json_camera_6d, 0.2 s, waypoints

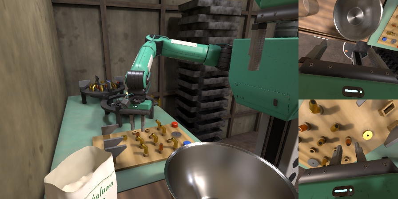R -49 120 730, 0 95 32, -97 -7 21, 33. L 228 -50 280, 1 95 32, -40 -29 87, 110. Base. Camera 420, 0 -95 -32
{"right": {"position": [-0.049, 0.120, 0.730], "rotation": [-0.222, 0.315, -0.923, -0.975, -0.072, 0.210], "gripper": 0.033}, "left": {"position": [0.228, -0.050, 0.280], "rotation": [-0.917, 0.134, -0.376, -0.399, -0.293, 0.869], "gripper": 0.110}, "base": [0.000, 0.000, 0.000]}

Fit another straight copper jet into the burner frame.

{"right": {"position": [-0.049, 0.131, 0.734], "rotation": [-0.222, 0.314, -0.923, -0.975, -0.071, 0.211], "gripper": 0.033}, "left": {"position": [0.228, -0.051, 0.280], "rotation": [-0.917, 0.134, -0.376, -0.399, -0.293, 0.869], "gripper": 0.110}, "base": [0.000, 0.000, 0.000]}
